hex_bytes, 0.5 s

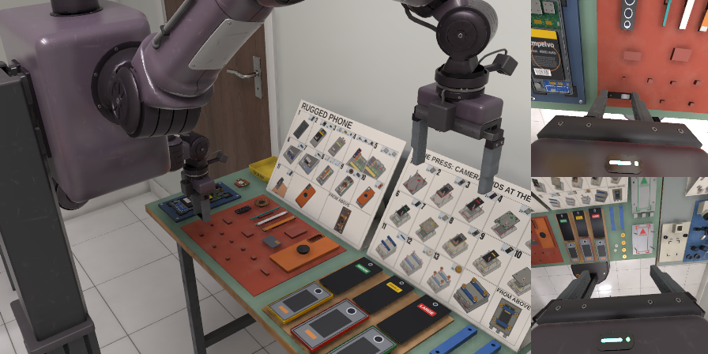R 254 386 722, 0 100 0, 57 0 -82, 110. L -222 788 1291, 0 100 -1, 57 0 -82, 43. Base. Camera 838, -3 47 88, 100 6 0

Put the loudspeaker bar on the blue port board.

8008008008008008000007B12F484C800800800AFD800800800
